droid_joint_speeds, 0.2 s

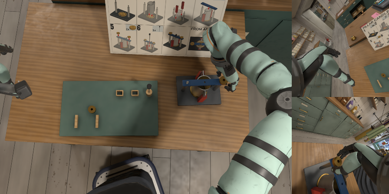R joints 80 77 -107 77 -113 116 -44, 373 -509 1001, 0 1 -100, -96 -27 -1, 36, tips 13 15 104, 20 64 106, 6 64 105. L joints 128 49 -88 95 123 -95 103, 467 30 1350, 0 0 -100, -100 0 0, 81, tips 13 10 103, 18 -89 104, 3 -90 105. Torso joints 359. Base. Camera 226 -174 1829, 21 -7 -98, -32 -95 0

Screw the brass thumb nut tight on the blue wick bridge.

[0.29, 0.27, -0.29, 1.06, -0.90, -0.61, -0.72, 0.55, 0.000, 0.000, 0.000, 0.000, 0.000, 0.000, 0.000, 0.000, 0.000, 0.00, 0.00, 0.00, 0.00, 0.00, 0.00, 0.00, 0.00, 0.000, 0.000, 0.000, 0.000, 0.000, 0.000, 0.000, 0.000, 0.000, 0.000, 0.000, 0.000, 0.00]
